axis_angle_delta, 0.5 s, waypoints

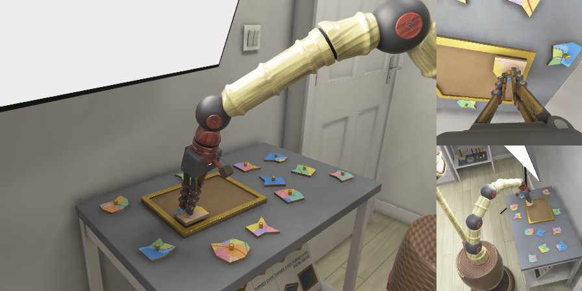R 689 307 58, 29 -4 -96, 10 99 -1, 10. Base. Camera 188 941 529, 51 -78 -35, -84 -55 1

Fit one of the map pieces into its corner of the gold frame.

position: -0.1 0.2 -1.2; rotation: 0.49 -0.56 0.67 0.2; gripper: 0.7
base: 0.0 0.0 0.0
